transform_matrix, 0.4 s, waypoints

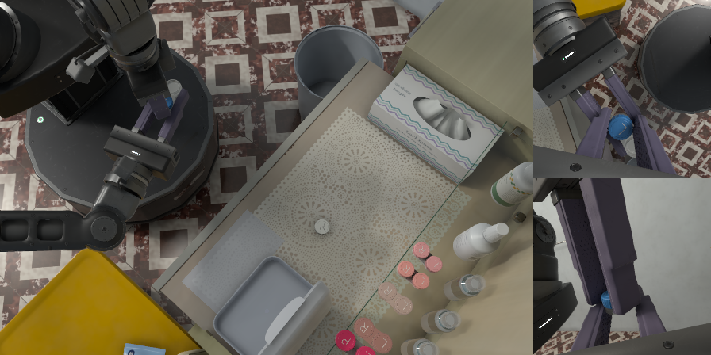R 395 -4 196, -33 95 0, 95 33 0, 28. L 400 -37 223, 0 0 -100, -89 46 0, 30. Camera 796 -217 961, -22 25 -94, 76 65 0
right matrix: 0.003 0.946 -0.325 0.395 -0.002 0.325 0.946 -0.004 1.000 -0.002 0.003 0.196; gripper: 0.028
left matrix: -0.463 -0.887 -0.004 0.400 -0.887 0.463 0.000 -0.037 0.002 0.004 -1.000 0.223; gripper: 0.030

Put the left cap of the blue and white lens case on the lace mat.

right matrix: 0.003 0.946 -0.325 0.395 -0.001 0.325 0.946 -0.004 1.000 -0.002 0.002 0.196; gripper: 0.000
left matrix: -0.289 -0.957 -0.006 0.402 -0.957 0.289 0.000 -0.037 0.002 0.005 -1.000 0.222; gripper: 0.000
